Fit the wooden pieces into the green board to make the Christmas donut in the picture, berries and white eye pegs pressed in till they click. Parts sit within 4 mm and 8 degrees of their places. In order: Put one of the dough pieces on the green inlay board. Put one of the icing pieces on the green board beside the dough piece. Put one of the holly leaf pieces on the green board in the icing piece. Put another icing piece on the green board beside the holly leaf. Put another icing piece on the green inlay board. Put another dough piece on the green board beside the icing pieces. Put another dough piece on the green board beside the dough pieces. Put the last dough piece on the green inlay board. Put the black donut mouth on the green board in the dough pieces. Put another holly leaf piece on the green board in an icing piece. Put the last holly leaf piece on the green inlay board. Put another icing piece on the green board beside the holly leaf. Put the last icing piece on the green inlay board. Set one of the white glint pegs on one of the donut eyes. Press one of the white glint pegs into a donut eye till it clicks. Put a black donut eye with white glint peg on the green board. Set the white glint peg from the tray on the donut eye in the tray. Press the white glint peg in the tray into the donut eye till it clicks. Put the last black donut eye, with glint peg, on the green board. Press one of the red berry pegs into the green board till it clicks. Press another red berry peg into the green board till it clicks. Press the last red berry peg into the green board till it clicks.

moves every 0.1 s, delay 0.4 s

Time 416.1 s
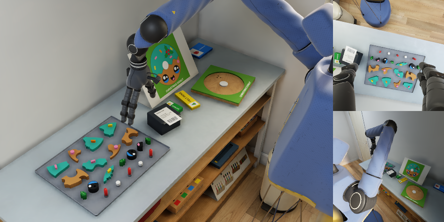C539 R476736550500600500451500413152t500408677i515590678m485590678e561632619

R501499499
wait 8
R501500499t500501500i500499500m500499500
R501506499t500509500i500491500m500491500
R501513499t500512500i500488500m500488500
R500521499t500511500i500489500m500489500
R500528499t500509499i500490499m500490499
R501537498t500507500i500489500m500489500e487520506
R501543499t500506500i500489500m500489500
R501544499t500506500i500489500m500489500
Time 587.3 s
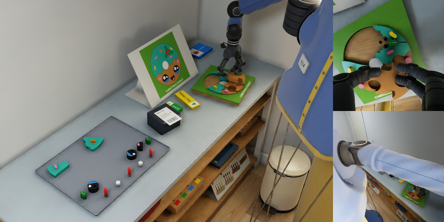C539 R588803706501600495584501554032t500472659i515526660m485526660e681664709

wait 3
R500501499
R500503500
R499502500
R499500499
hold
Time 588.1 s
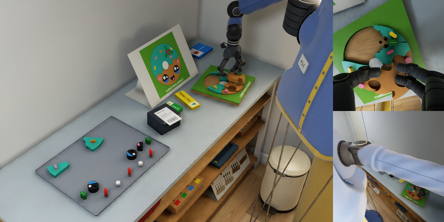C539 R588803706502600495584501554032t500472659i515526660m485526660e681664709

hold
R500500499
R499502499
R499503499
R499503499
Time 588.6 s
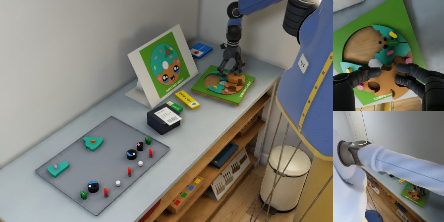C539 R588804706502600495584501554032t500472659i515526660m485526660e680664709

hold
hold
hold
R500501498
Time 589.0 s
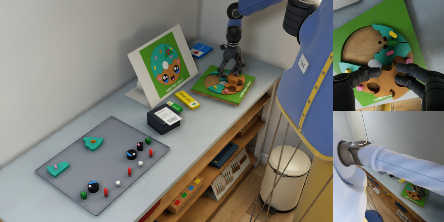C539 R588806706502600495584501554032t500472659i515526660m485526660e680665709

R500503498
R499504499
R499504499
R500505499e497507501
R500504499
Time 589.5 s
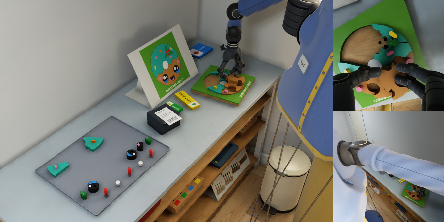C539 R588807706502600495584501554032t500472659i515526660m485526660e679665710

R500502499
R499499499
hold
hold
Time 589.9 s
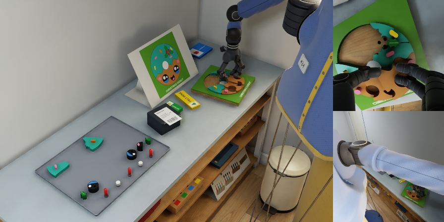C539 R588809706502600495584501554032t500472659i515526660m485526660e679667710

R499500499
R499502499
hold
hold
hold
